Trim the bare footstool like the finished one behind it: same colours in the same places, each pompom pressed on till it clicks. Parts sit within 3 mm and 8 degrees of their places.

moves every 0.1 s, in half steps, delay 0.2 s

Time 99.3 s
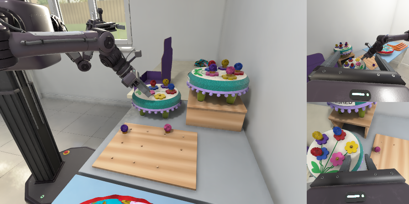C526 R490568406565576507509501400042e403506335 L448503483564507424423512437110e367560544

R428544441500508504500
R434548445500508504500
R447550454500506504500
R462548467500504502500
R475538480
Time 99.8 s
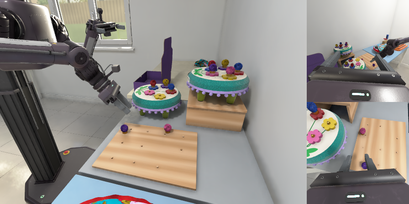C526 R471580389562578501501500400042e385504326 L448502482564507424423512437110e367560544

R487526489500502500500
R494512496
hold
hold
hold
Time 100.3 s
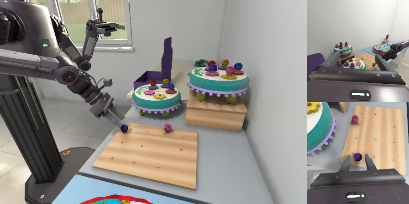C526 R466587385562578500499500400042e382504325 L448503482564507424423512437110e367560544

R498498502
R498498504
hold
R498498504
hold
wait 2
